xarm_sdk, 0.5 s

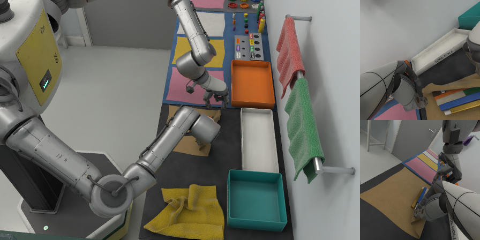R 624 -24 38, 0 2 -100, 5 100 2, 0, tips 17 43 136, 18 56 136, 7 48 68, -11 46 60. L 682 134 55, 3 0 -100, -100 -4 -3, 20, tips 15 -26 134, 17 -78 136, 7 -47 80, -11 -43 72. Base. Camera 608 -766 1036, -5 64 -77, 100 7 0
right.set_servo_cartesian([623.9, -23.7, 37.5, 179.0, -0.3, 177.3])
right.set_gripper_position(0)
right.move_thumb(17.1, 42.8, 135.5)
right.move_index(17.8, 56.5, 135.9)
right.move_middle(7.1, 48.5, 67.7)
right.move_ring(-10.7, 46.4, 59.7)
left.set_servo_cartesian([682.2, 134.0, 54.7, -178.6, -0.1, -87.6])
left.set_gripper_position(168)
left.move_thumb(14.5, -25.9, 134.2)
left.move_index(16.7, -78.3, 136.4)
left.move_middle(6.9, -46.8, 80.0)
left.move_ring(-10.6, -43.3, 71.5)
base.move(0.0, 0.0, 0.0)

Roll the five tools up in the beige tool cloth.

right.set_servo_cartesian([623.7, -23.7, 37.6, 179.1, -0.3, 177.3])
right.set_gripper_position(3)
right.move_thumb(19.6, 65.1, 126.8)
right.move_index(21.6, 36.0, 127.3)
left.set_servo_cartesian([691.8, 134.7, 45.1, -178.6, 0.1, -98.3])
left.set_gripper_position(167)
left.move_thumb(14.2, -25.1, 134.2)
left.move_index(16.5, -78.7, 135.9)
left.move_middle(6.9, -46.8, 80.1)
left.move_ring(-10.6, -43.9, 71.0)
base.move(0.0, -0.1, 0.0)
